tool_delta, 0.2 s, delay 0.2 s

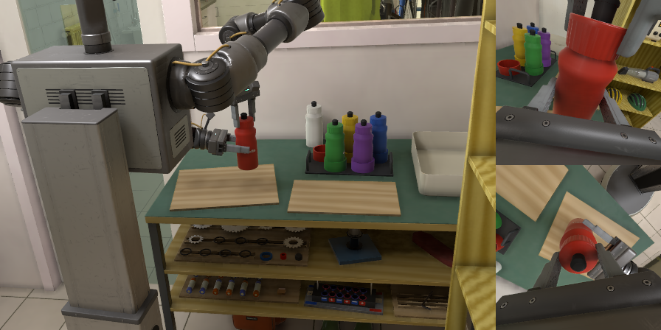R -49 556 1569, 1 100 0, -73 1 -69, 57. L -46 642 1569, 98 17 -10, -10 0 -100, 67. Base. Camera 830, -3 41 91, 100 7 0

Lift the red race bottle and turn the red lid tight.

R500500500498499506490 L500500500500500500494 B500500500
